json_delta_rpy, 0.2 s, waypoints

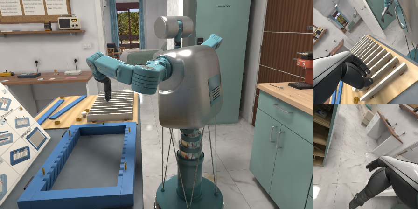R 262 -395 795, -8 0 -100, 100 0 -8, 96, tips 15 -12 123, 21 106 124, 4 106 125. L 280 386 1013, 0 0 -100, -60 80 0, 13, tips 15 -33 124, 21 -61 126, 4 -61 125. Base. Camera -499 1140 1340, 52 -79 -33, -84 -54 -2

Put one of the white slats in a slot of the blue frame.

{"right": {"position": {"x": -0.2, "y": 0.0, "z": 0.3}, "rotation": {"roll": 0.0, "pitch": 0.2, "yaw": 0.0}}, "left": {"position": {"x": 0.2, "y": 0.0, "z": -56.8}, "grip": 0.13, "thumb": {"thumb_x": -0.2, "thumb_y": -0.2, "thumb_z": 0.4}, "index": {"index_x": 0.0, "index_y": -0.2, "index_z": 0.1}, "middle": {"middle_x": 0.0, "middle_y": 0.6, "middle_z": 0.7}}, "base": {"forward": 0.0, "left": 0.1, "turn_left": 0.0}}
